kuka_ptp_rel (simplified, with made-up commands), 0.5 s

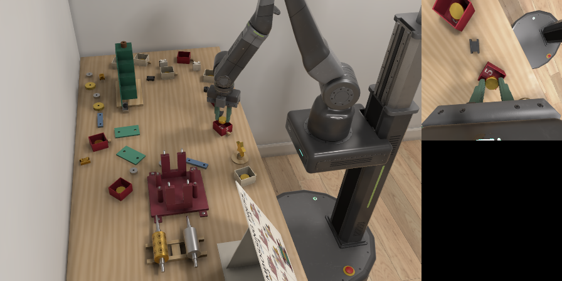R joints 14 41 111 1 29 104, 406 -149 63, 0 1 -100, -88 48 0, 30. Torso joints 487. Base. Camera 703 1091 1097, -15 -73 -67, -98 18 2

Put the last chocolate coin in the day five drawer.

PTP_REL {A1 0.21, A2 0.42, A3 0.01, A4 -0.02, A5 -0.43, A6 -0.19}
GRIP(27.3)
